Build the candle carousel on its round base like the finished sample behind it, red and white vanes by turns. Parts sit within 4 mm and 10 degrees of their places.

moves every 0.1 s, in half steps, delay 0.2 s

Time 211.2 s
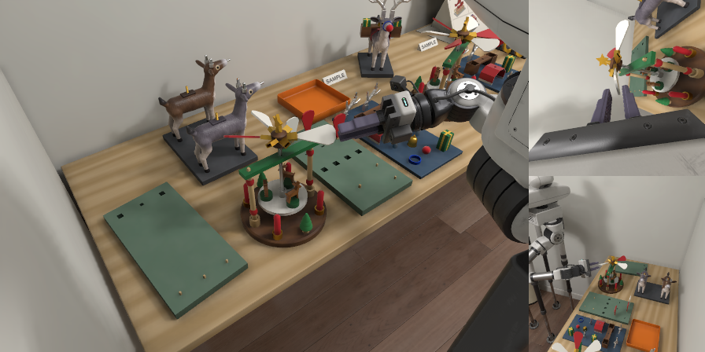C542 R532611402403522489515587547020e650613343

R516518535520476483500
R512518535520476483500
R510520535520476483500
R507520536521476482500
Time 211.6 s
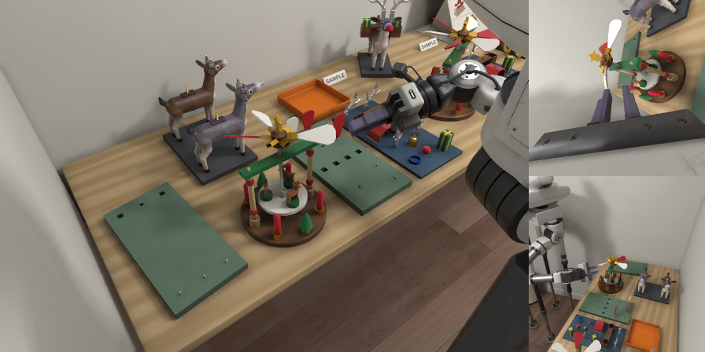C542 R537614409409535478515578561020e649608356

R507520536523476482500
R507518536522474484500
R506518538520474483500
R506520538521476482500
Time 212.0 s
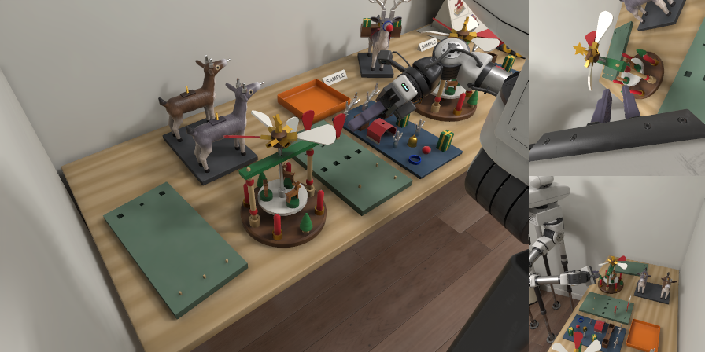C542 R538619416419550469511565575020e645601370

R506520538523476482500
R506520538522476484500
R506520540520476483500
R506520540521476482500
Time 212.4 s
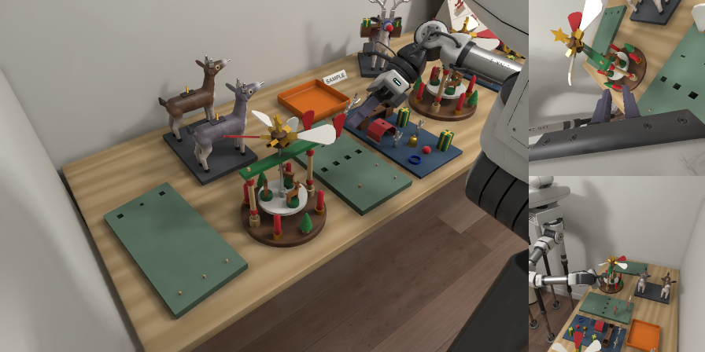C542 R540623425433565464503551586020e640594381

R506518540523476482500
R506520540523476482500
R506520540521476482500
R505518542520476483500
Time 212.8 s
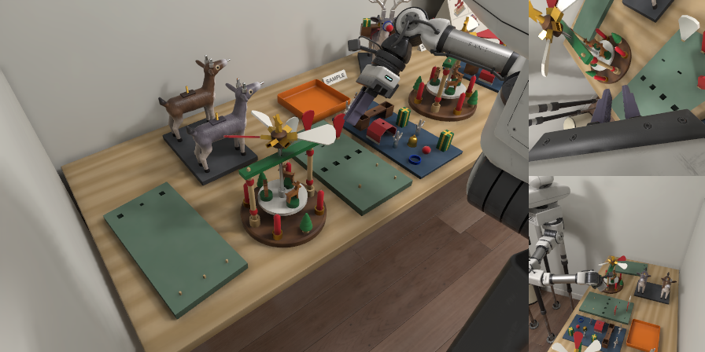C542 R541627434449578464492537593020e633588390

R503518541522476484500
R505518542523476482500
R505518542523476482500
R505518544523478482500
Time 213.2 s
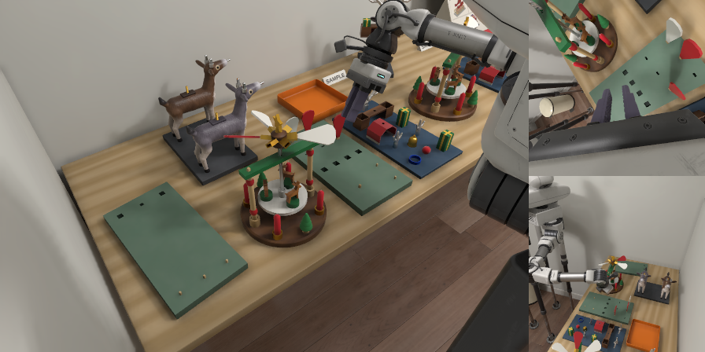C542 R542631443466589470478523595020e626582398

R505518544521478482500
R503518543520476483500
R503516543522476484500
R505516544523476482500
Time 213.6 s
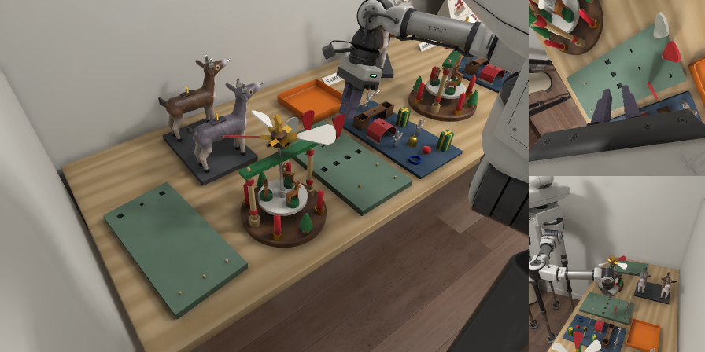C542 R543635452483597480463512592020e619578403

R503516547520478483500
R501518549518480485500
R499516542512486489500
R499510529508492494500
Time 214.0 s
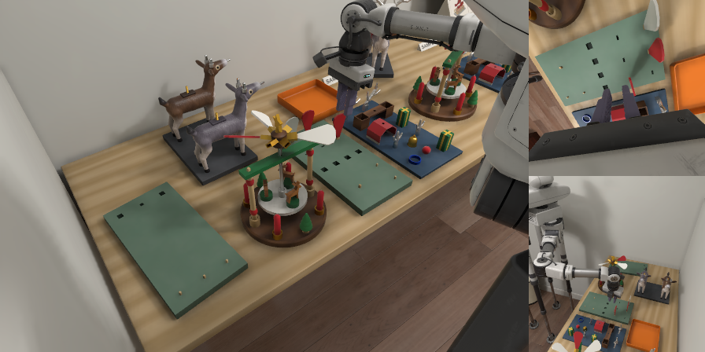C542 R544639462497600494449504586020e613575407

R499506515
hold
R500500500
hold
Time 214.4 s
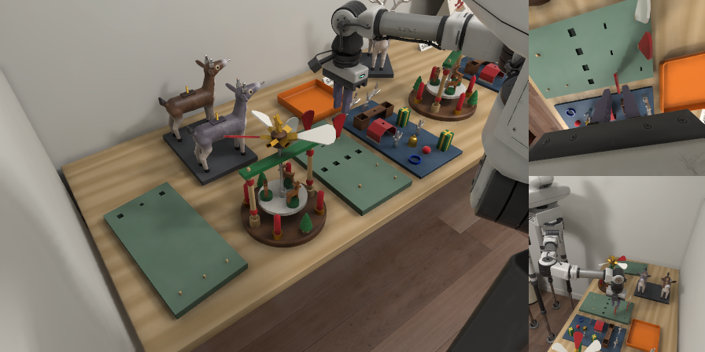C542 R544641468501600499444502583020e610575408

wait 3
R499512502498500499500
R497528501
R498544499498500499500
R501550498
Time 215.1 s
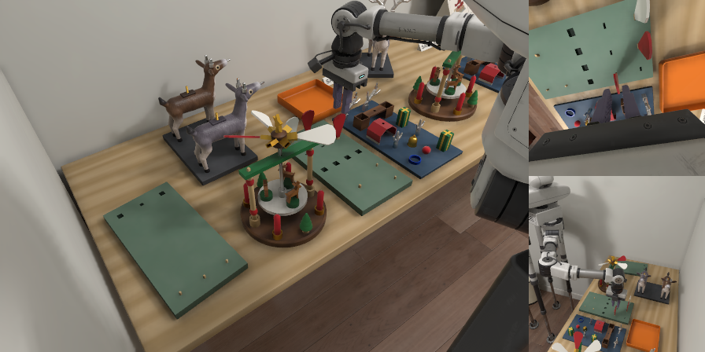C542 R543643468501600498444502583020e610576409

R501544498
R500530500
R500516500
R500504500
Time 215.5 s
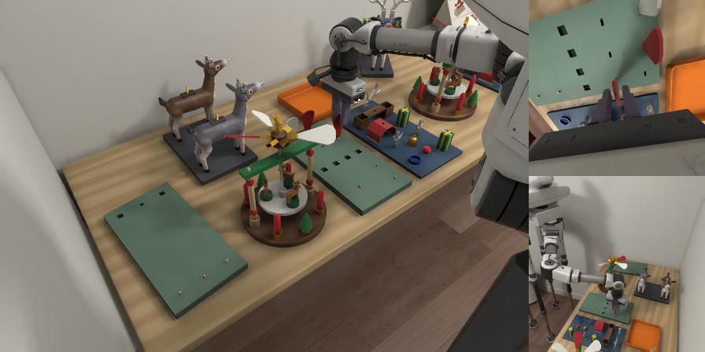C542 R543652467501600497444503583020e609580409

hold
R500498500500500500480
hold
hold
hold
